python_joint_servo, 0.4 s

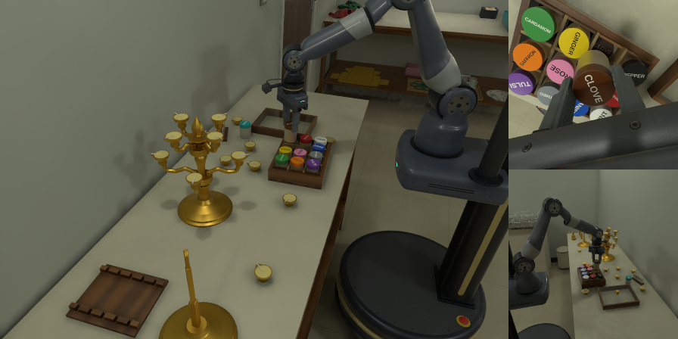R joints -13 39 80 0 61 -32, 531 110 149, -1 0 -100, 71 -71 -1, 41. Torso joints 507. Base. Camera 321 1194 729, 24 -79 -57, -96 -30 0
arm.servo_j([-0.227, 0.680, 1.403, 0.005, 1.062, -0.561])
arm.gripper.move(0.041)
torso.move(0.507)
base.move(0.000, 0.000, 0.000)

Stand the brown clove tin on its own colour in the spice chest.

arm.servo_j([-0.191, 0.689, 1.398, -0.001, 1.059, -0.594])
arm.gripper.move(0.032)
